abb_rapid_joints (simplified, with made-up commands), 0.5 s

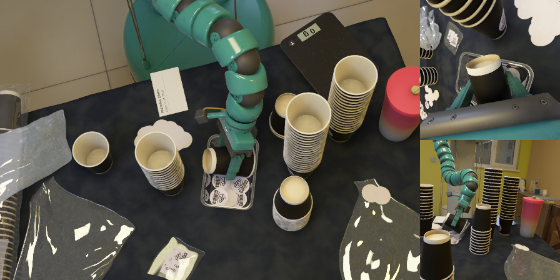R joints -47 13 13 16 -12 -32 -66, 714 4 66, 40 -35 -85, -92 -15 -37, 67. Torso joints 725. Camera 1209 -1 1596, -34 -1 -94, 18 98 -8
MoveAbsJ [-46.6,13.1,12.7,16.4,-11.5,-32.5,-65.6], v10, fine, tool0;
g_MoveTo 67.0;
Set_torso [725.3];

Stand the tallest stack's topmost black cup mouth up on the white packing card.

MoveAbsJ [-46.1,13.0,13.3,18.9,-10.6,-35.5,-68.2], v100, fine, tool0;
g_MoveTo 66.4;
